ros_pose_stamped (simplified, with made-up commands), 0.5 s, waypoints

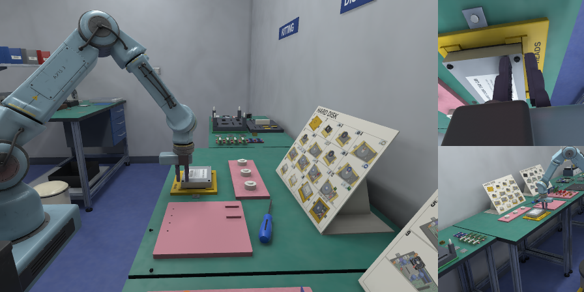R 292 -408 873, 1 -1 -100, -7 100 -1, 16. Base. Camera -508 -496 1219, 96 -3 -29, -3 -100 0
pose: {position: {x: 0.2915, y: -0.4084, z: 0.8726}, orientation: {x: -0.034, y: 0.999, z: -0.004, w: 0.003}}
gripper: {position: 0.0160}
base: {forward: 0.0000, left: 0.0000, turn_left: 0.000}

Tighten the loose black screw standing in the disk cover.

pose: {position: {x: 0.2944, y: -0.4058, z: 0.8716}, orientation: {x: -0.331, y: 0.944, z: -0.004, w: 0.000}}
base: {forward: -0.0006, left: 0.0000, turn_left: 0.000}
